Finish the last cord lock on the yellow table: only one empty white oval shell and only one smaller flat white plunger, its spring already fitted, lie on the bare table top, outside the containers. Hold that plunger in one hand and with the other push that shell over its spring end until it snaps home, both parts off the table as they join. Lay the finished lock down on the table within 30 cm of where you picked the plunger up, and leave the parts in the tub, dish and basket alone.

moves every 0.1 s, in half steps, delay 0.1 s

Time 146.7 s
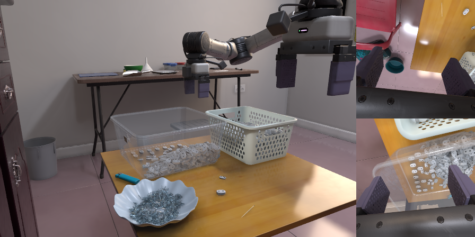C514 R516541486500600500541500409094e567503549 L556520363500600500459500591094e619484311

hold
R503500490500490500500 L496500504500510500500
R507498475500476500500 L491500513500524500500
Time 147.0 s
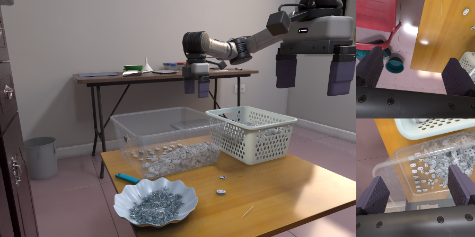C514 R516541486500600500542500409094e567503549 L556520363500600500460500591094e619484311

R511494454500458500500 L485504524500542500500
R513492436500442500500 L478508533500560500500
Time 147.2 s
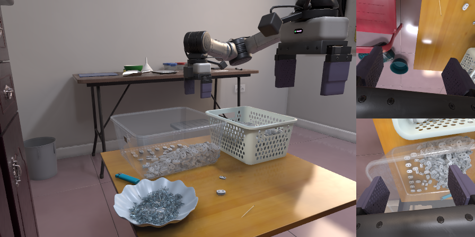C514 R517541483500600500552500415094e567504548 L555520365500600500471500596094e618484312

R515492426500430500500 L476516537500572500500
R517492423500422500500 L478522537500578500500
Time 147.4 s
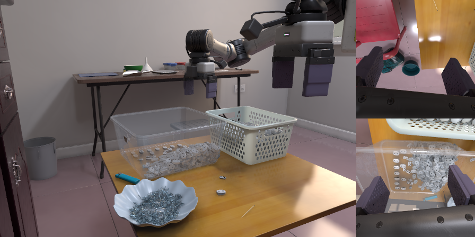C514 R519540475500600500571500429094e564505544 L552521368500600500495500600094e615484315

R519492421500418500500 L482532532500582500500
R519494423500418500500 L485538526500584500500e482504520
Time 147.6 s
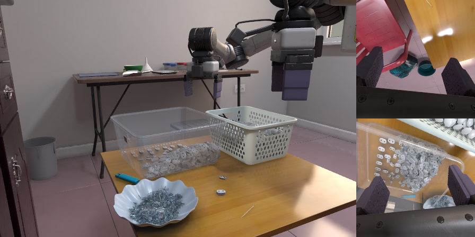C514 R521539467500600500589500454094e561507539 L550524372500600500525500597094e612485318

R519494423500418500500e468498447 L488540520500584502500
R519494423500418500500e464482450 L490542515500582502500
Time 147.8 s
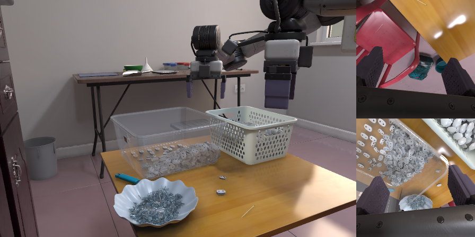C514 R523539458500600500599500483094e557508533 L548529375500600500554500584094e610486320

R517494423500420500500e466484448 L493546511500582500500
R517496425500420498500 L495548509500582500500
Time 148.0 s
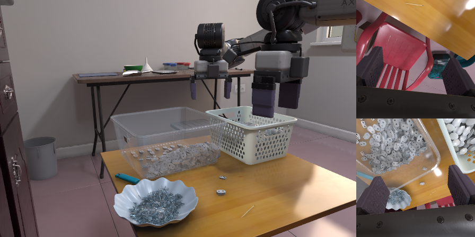C514 R525538450500600500599500514094e553506527 L547533376500600500577500564094e609486322

R517500423500418498500 L498544504500576500500
R519502421498418500500 L500536502500566500500
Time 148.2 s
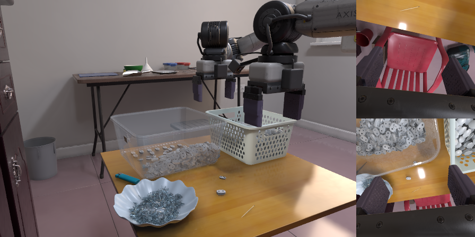C514 R527538442500600501590499543094e550506521 L547539377500600500592500538094e608488323

R519508423498418500500 L500524500500552500500
R518514427500418500500 L500516500500536500500
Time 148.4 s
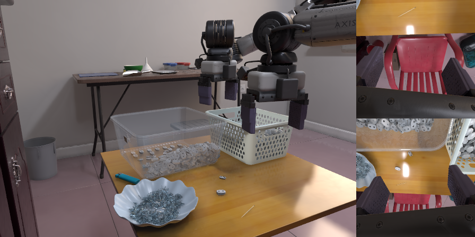C514 R529538433500600500573500568094e548506513 L547542377500600500599500516094e608490324

R514528432500418500500 L500510502500520500500
R515544440498420500500
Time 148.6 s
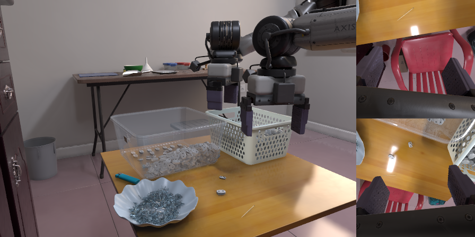C514 R531540425500600501548500588094e546506506 L547544377500600500600500504094e608490324

R513558454498420500500 L500500500
R508568469500418500500
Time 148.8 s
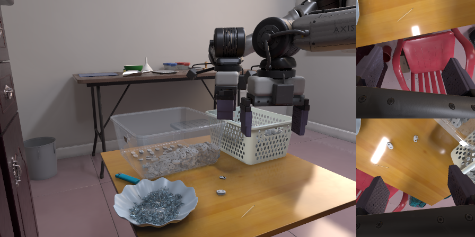C514 R533546419500600500520500598094e546507501 L547544377500600500600500503094e608490324

R504574481500418500500
R501576490500418500500
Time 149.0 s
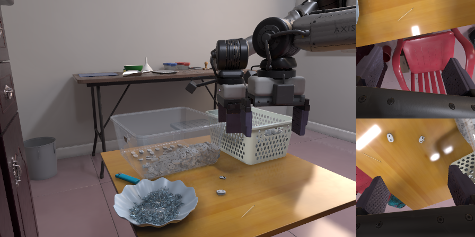C514 R533553416500600500489500599094e546508497 L547544377500600500600500503094e608490324

R502578496500418500500
R502578498498418500500
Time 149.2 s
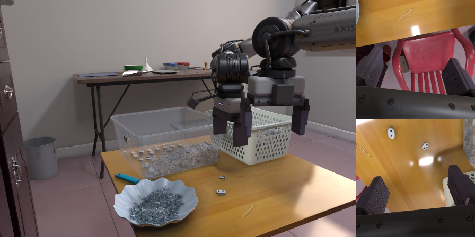C514 R533562415500600501459500591094e547510496 L547544377500600500600500503094e608490324

R500570500498424500500
R500556500500434500500
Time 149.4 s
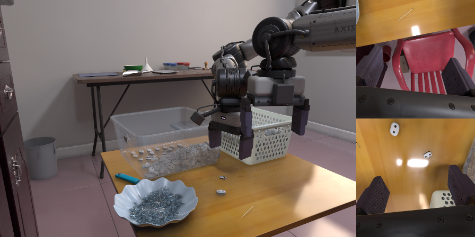C514 R534570415500600500434500575094e547511495 L547544377500600500600500503094e608490324

R500540500500450500500
R500528500498464500500
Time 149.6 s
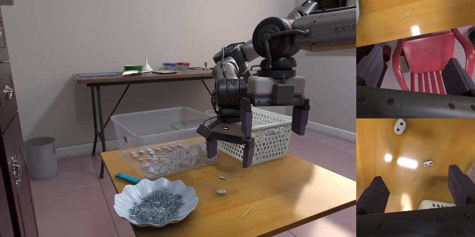C514 R534576415500600501419500558094e548512494 L547544377500600500600500503094e608490324

R500516500500480500500
R500506500500492500500
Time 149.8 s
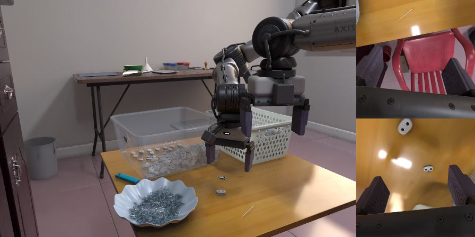C514 R534579415500600500413500549094e548513494 L547544377500600500600500503094e608490324

hold
hold
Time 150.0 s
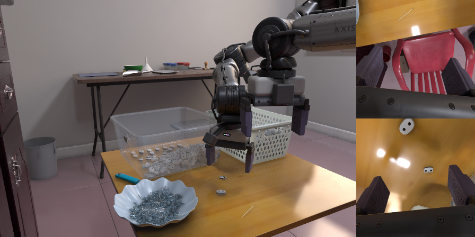C514 R534579415500600500412500547094e548513493 L547544377500600500600500503094e608490324

R490510503500504500460
R481522506500506500460
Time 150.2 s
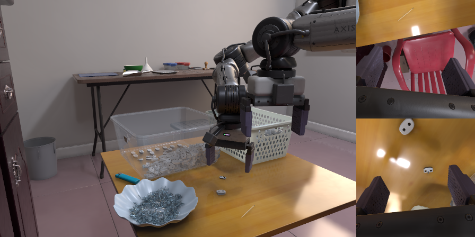C514 R533579415500600500412500547094e548513493 L547544377500600500600500503094e608490324

R477530507500506500460
R479534507500506500500
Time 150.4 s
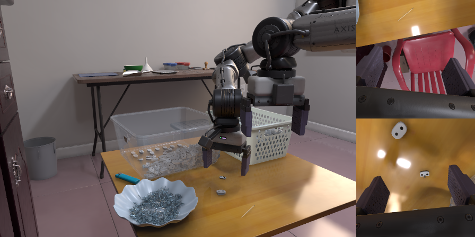C514 R531582416500600500413500549092e549514493 L547544377500600500600500503094e608490324

R485532506500504502460
R490528503500504502460
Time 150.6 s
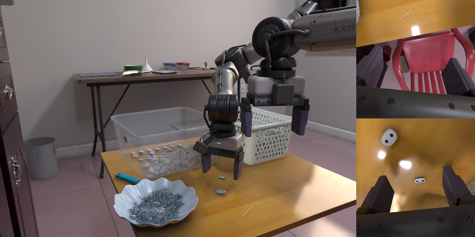C514 R529586417500600500414500551074e549515492 L547544377500600500600500503094e608490324

R496518500500502500463
R498512500
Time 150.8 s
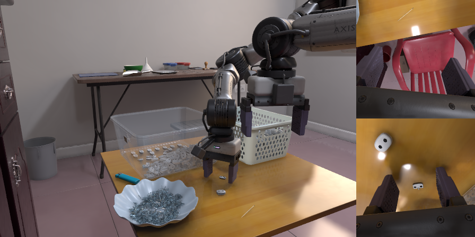C514 R528589417500600500415500552056e550516491 L547544377500600500600500503094e608490324

hold
hold
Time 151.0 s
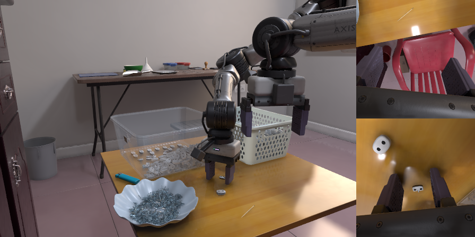C514 R528590417500600500415500552040e550517491 L547544377500600500600500503094e608490324

hold
hold
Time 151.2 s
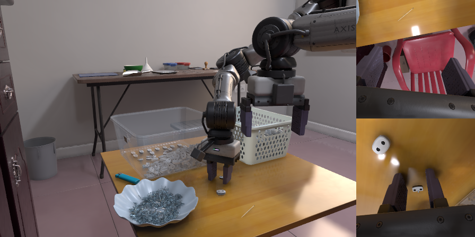C514 R528590417500600500415500552032e550517491 L547544377500600500600500503094e608490324

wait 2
R500504500500502500500
R500508500500502500483
hold
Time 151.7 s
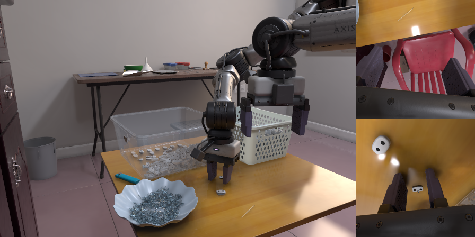C514 R528590417500600500415500553032e550517491 L547544377500600500600500503094e608490324

hold
hold
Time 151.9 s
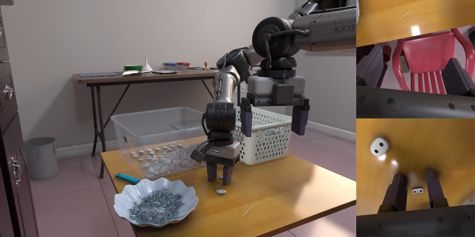C514 R528591417500600500415500553032e551517491 L547544377500600500600500503094e608490324

hold
hold
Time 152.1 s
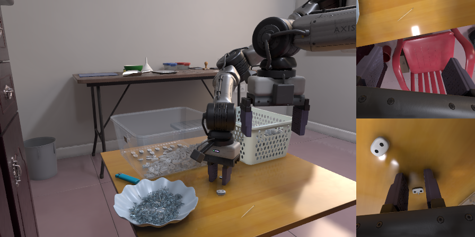C514 R528591417500600500415500553023e551517491 L547544377500600500600500503094e608490324

hold
hold
R500488500498500500491
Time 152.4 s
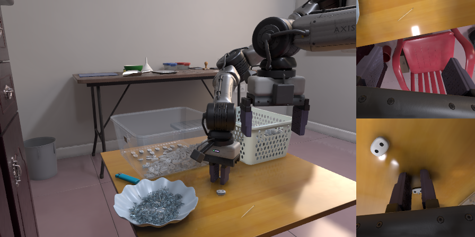C514 R528591417500600500415500553018e551517491 L547544377500600500600500503094e608490324

R500472500498500500491
R498454500500500500491
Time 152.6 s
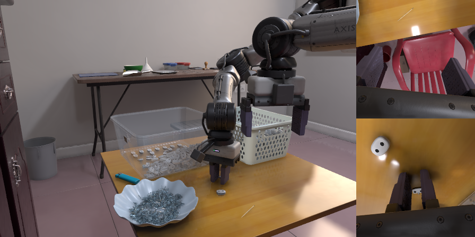C514 R528590417500600500415500553018e550517491 L547544377500600500600500503094e608490324

R498440500
R500436498
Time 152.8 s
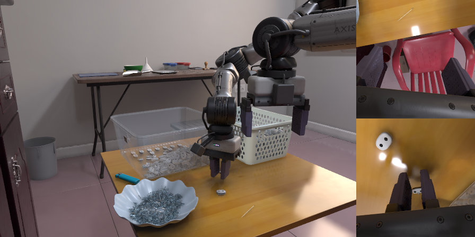C514 R528585417500600500415500553018e549515493 L547544377500600500600500503094e608490324

R500436500500502498500
R500436500491508495500
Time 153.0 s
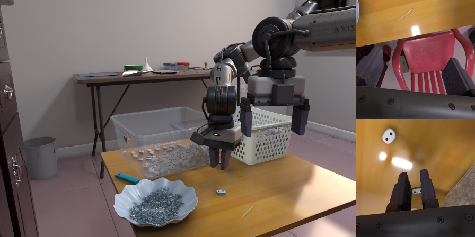C514 R528578417500600500415500553017e548512494 L547544377500600500600500503094e608490324

R502436498483514492500
R502436498474520485500
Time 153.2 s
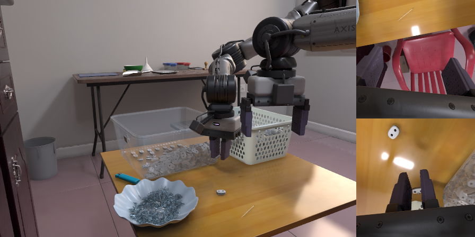C514 R528571417501600497417503555017e547510496 L547544377500600500600500503094e608490324

R502436496465526480500 L498502504
R500436498461532474500 L492512515
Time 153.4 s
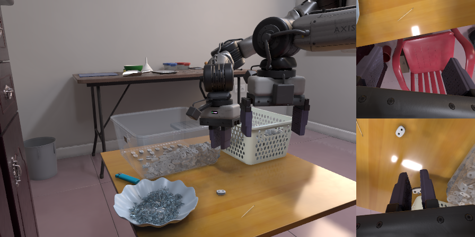C514 R528564416506599488421512560017e546508501 L547544377500600500600500503094e608490324

R498434500460534470500e510496555 L483526530
R495436505460532466500 L474544549
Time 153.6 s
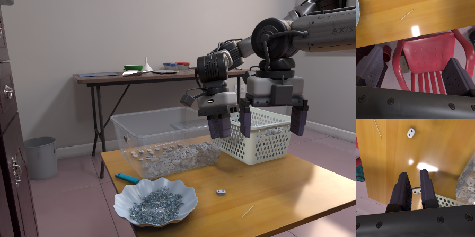C514 R528557416512595472431528566017e547508507 L546545378500600500600500503094e607491325

R491436509462530464500 L465558562
R486440518463528460500 L463566565
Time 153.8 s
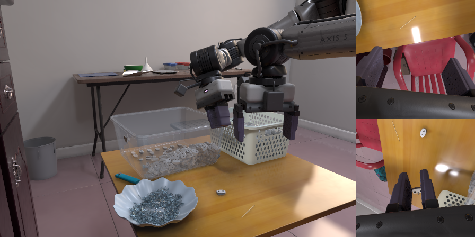C514 R528549416519588457443546568017e549508512 L543549383500600500600500503094e605493330

R483444524463526458500 L467572562
R477452531465524456500 L468576556
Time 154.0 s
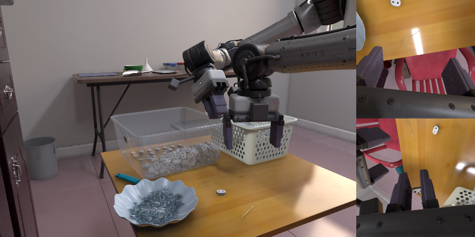C514 R526543418526578443459563566017e551509518 L539556390501600500600499503094e601497338

R474458537465522456500 L472576550e481532575
R469464542466520454500 L478568539e487526564
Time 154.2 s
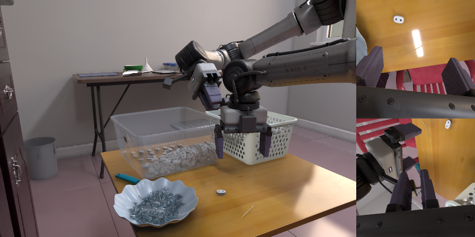C514 R524537421532564431476576560017e553510522 L536565397501600500600499503094e598502347

R469468544466518452500 L485556528
R469470544466514450500 L490542515
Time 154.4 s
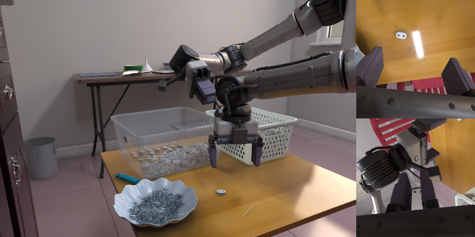C514 R520533426536549421495586551017e556512525 L533572401501600500600499503094e596505354

R469472544468510449500 L495528507
R472474537473506455500 L498514502
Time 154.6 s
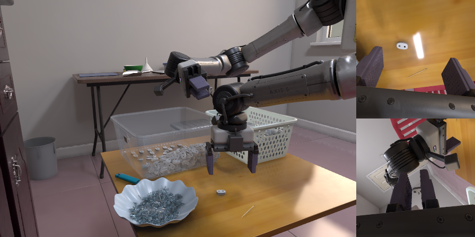C514 R517530431539532413514591539017e558515527 L532577403500600500600500503094e596507359

R477480529477504462500e516534482
R484488520483502472500e516536478 L498498500
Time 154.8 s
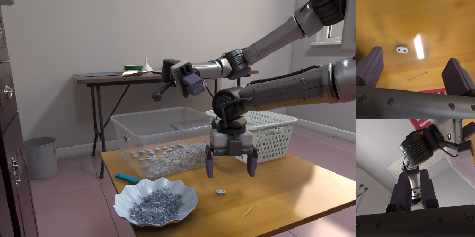C514 R514527436541515410531590529017e560517527 L532579404500600500600500503094e596508360

R491494513488500481500e512526482
R497496506495500491500
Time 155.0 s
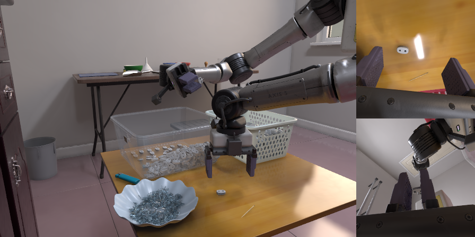C514 R512525438541504409542588523017e562521524 L532579404500600500600500503094e596508360

hold
R500498500500500500500
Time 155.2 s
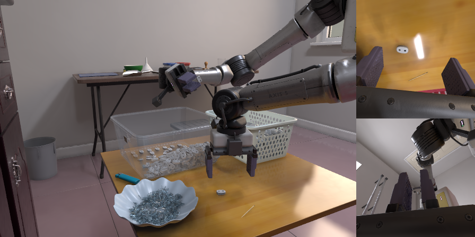C514 R511525439541500409545587521017e562523523 L532579404500600500600500503094e596508360

hold
hold
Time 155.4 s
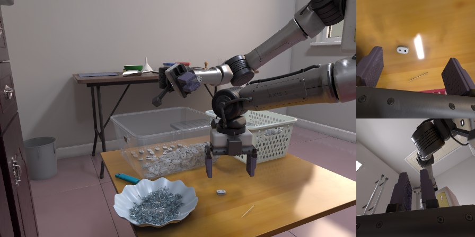C514 R511525439541500409545587521017e562523523 L532579404500600500600500503094e596508360

hold
L490510503500500500460
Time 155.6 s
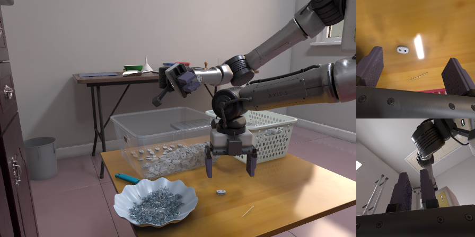C514 R511525439541500409545587521017e562523523 L532579404500600500600500503094e596508360

L481520508500500500460
L475530511500498500460
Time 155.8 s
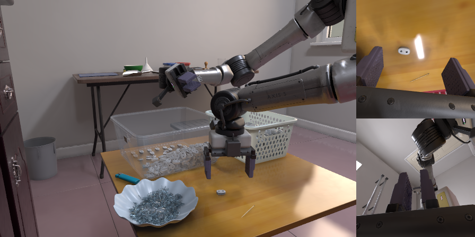C514 R511525439541500409545587521017e562523523 L530580404500600500600500503094e596508362

L475534511
L483532506500498500460
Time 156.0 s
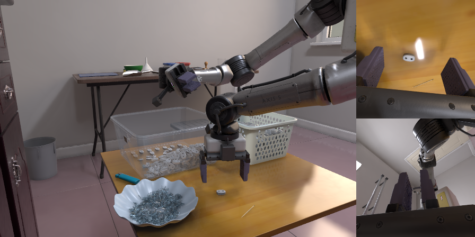C514 R511525439541500409545587521017e562523523 L528584405501600500600499504088e595509367

L490526503500498502460
L498518500500500502462
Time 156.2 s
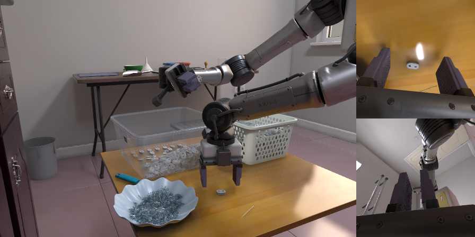C514 R511525439541500409545587521017e562523523 L526587406501600500600499505070e595510374

L500510498
L500504500
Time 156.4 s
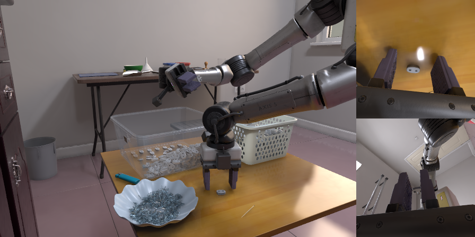C514 R511525439541500409545587521017e562523523 L526589406500600500600500505052e595511376

hold
hold
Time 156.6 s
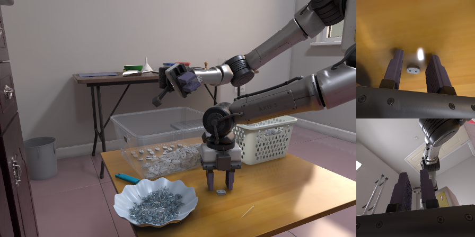C514 R511525439541500409545587521017e562523523 L526589406500600500600500505036e595511376

hold
L500506498
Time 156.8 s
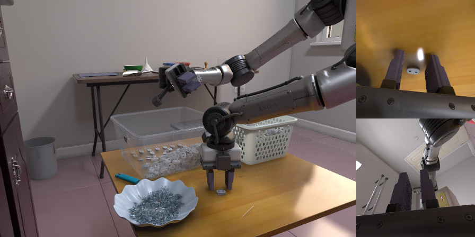C514 R511525439541500409545587521017e562523523 L526589406500600500600500505036e595511376

L500510498500500500483
L500508500
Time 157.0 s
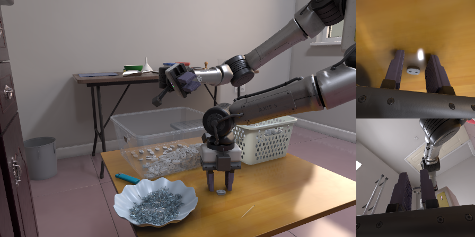C514 R511525439541500409545587521017e562523523 L526590406500600500600500505036e595511377

hold
hold
